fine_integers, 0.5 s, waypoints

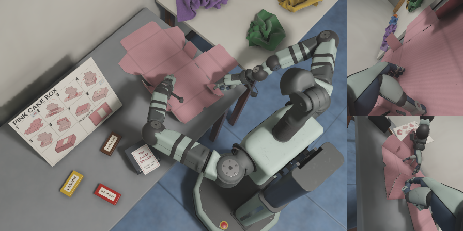R 403 -134 37, 12 13 -98, 70 69 17, 0, tips 28 66 79, 24 93 102, 4 34 54, -8 32 49. L 569 63 12, 3 -3 -100, -60 80 -4, 81, tips 13 13 102, 17 -89 104, 3 -90 106, -10 -90 102. Base. Camera -32 560 1585, 28 -25 -93, -62 -79 2
40265,-13355,3735,11773,28328,2520,0,2755,6553,7900,2398,9287,10179,432,3358,5396,-817,3202,4901,56920,6303,1247,-9928,29613,-627,8060,1313,1271,10185,1731,-8941,10409,304,-8963,10552,-1042,-9033,10231,0,0,0

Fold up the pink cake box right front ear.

40293,-16715,7466,11872,28276,2521,0,2746,6523,7977,2518,9332,10162,429,3360,5386,-815,3205,4892,56317,6914,-1124,-10062,29777,-276,7482,1692,604,10365,1745,-8876,10429,254,-7480,10806,-1041,-9050,10226,0,1,2
